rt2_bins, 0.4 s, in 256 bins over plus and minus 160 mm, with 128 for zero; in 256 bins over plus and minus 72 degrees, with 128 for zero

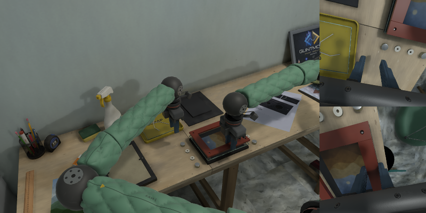R 553 38 57, 0 0 -100, -100 4 0, 26. L 729 207 91, 0 0 -100, -100 4 0, 33. Camera -35 563 844, 75 -29 -60, -42 -90 -9

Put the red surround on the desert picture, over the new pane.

0 128 128 120 128 128 128 255 128 128 128 128 128 128 179
